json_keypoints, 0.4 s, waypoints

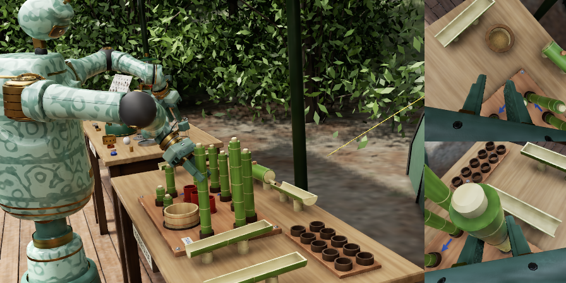R 497 -153 214, 62 -36 -69, -50 -86 0, 32. L 426 389 288, 30 37 -88, 79 -62 0, 28. Base. Camera 446 -1608 660, 6 97 -23, 99 -8 -8
{"right": {"points": [422.3, -108.9, 297.2, 509.9, -130.2, 213.9, 483.9, -174.8, 213.9]}, "left": {"points": [389.9, 343.7, 393.5, 444.6, 373.8, 288.3, 406.8, 403.6, 288.1]}, "base": [0.0, 0.0, 0.000]}

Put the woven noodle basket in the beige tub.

{"right": {"points": [419.4, -107.8, 297.4, 510.2, -123.5, 214.1, 477.6, -179.3, 214.1]}, "left": {"points": [390.8, 345.4, 391.2, 445.5, 375.5, 286.0, 407.7, 405.3, 285.8]}}
